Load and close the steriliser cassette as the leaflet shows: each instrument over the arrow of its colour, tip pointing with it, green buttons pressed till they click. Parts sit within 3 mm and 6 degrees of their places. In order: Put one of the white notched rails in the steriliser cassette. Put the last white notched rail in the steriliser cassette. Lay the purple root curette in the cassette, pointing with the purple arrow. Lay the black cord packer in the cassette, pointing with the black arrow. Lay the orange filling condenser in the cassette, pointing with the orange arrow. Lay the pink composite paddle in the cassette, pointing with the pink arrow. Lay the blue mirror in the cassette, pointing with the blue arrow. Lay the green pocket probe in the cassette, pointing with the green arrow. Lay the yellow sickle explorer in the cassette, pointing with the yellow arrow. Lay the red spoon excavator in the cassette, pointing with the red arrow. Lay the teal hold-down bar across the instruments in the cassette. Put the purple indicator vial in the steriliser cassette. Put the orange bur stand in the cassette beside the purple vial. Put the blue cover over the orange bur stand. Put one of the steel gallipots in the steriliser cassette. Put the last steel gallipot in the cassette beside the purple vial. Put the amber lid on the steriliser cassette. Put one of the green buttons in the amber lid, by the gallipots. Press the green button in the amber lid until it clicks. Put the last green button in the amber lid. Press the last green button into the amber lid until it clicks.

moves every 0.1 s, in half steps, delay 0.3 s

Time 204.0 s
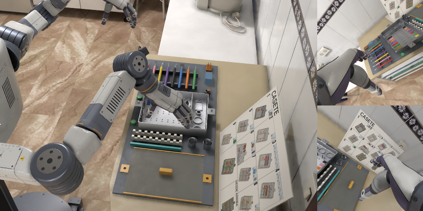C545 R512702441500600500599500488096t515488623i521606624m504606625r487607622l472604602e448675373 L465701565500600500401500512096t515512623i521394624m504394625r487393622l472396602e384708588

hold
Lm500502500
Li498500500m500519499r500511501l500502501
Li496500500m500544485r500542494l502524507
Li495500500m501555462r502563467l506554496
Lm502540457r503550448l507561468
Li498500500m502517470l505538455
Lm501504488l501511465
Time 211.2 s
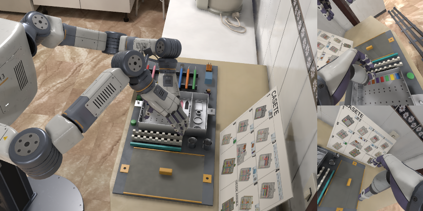C545 R510702437500600500595500468096t515488623i521606624m504606625r487607622l472604602e433675384 L507740483492599494493505600013t515467625i521439625m504439625r491467568l481465561e459726565

L495504467504514491500e518482480
L497502477503510493500e514486484
L498500484502506496500e509492489
hold
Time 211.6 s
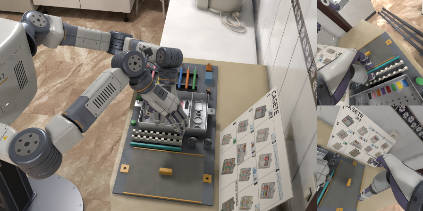C545 R510702437500600500595500468096t515488623i521606624m504606625r487607622l472604602e433675384 L506741473498600498508502600013t515467625i521439625m504439625r491467568l481465561e465721559

L501500498500502500500
hold
hold
L497506501
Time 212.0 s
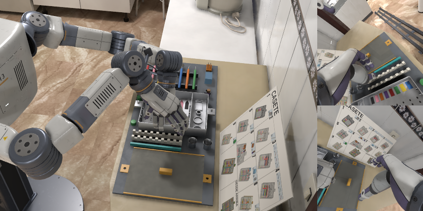C545 R510702437500600500595500468096t515488623i521606624m504606625r487607622l472604602e433675384 L506741470500600500512500599013t515467625i521439625m504439625r491467568l481465561e467719556

L496534500
L494564499
L496582500
L497582501
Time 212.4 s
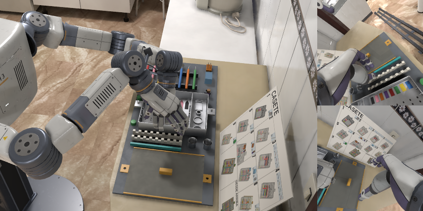C545 R510702437500600500595500468096t515488623i521606624m504606625r487607622l472604602e433675384 L506742470500600500512500599013t515467625i521439625m504439625r491467568l481465561e467719556

L500568500
L500548500
L500524500
hold
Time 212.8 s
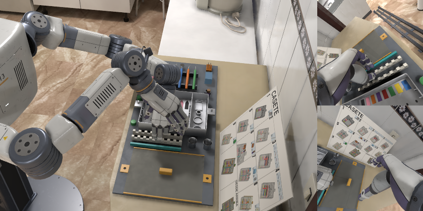C545 R510702437500600500595500468096t515488623i521606624m504606625r487607622l472604602e433675384 L505757470500600500512500599013t515467625i521439625m504439625r491467568l481465561e464725557

hold
hold
Lt500492499i500504500m500505499
Lt501492499i500506499m500506497
